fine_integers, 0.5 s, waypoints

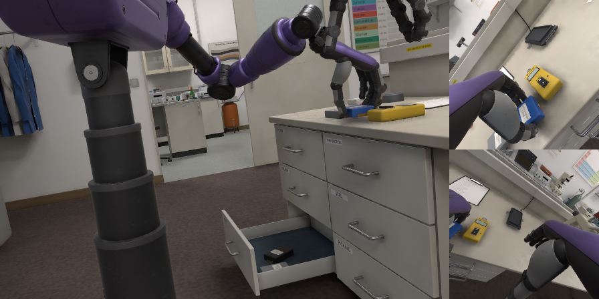R 652 118 857, 0 0 -100, 100 0 0, 168, tips 26 -18 216, 37 182 218, 7 183 219, -22 184 213, -49 181 180. L 701 454 665, -2 17 -98, -100 -10 0, 72, tips 27 -31 218, 37 -130 220, 7 -130 219, -22 -129 213, -49 -128 191. Camera 330 -869 780, -7 99 -15, 99 5 -14
65216,11806,85737,-22205,-22219,21,16800,2615,-1849,21619,3688,18233,21832,693,18309,21930,-2193,18379,21282,-4912,18071,18005,70090,45387,66471,-22333,20283,1969,7232,2722,-3144,21764,3672,-12996,21956,703,-12995,21927,-2193,-12940,21298,-4868,-12788,19122

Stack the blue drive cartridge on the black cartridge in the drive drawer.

65175,11792,85754,-22208,-22223,1,16800,2613,-1849,21619,3689,18233,21832,692,18310,21930,-2195,18379,21282,-4913,18070,18005,70135,45371,69658,-22340,20294,2050,5745,2792,-5402,21431,3652,-11630,21730,712,-12250,21731,-2193,-12540,21204,-4861,-12763,19122
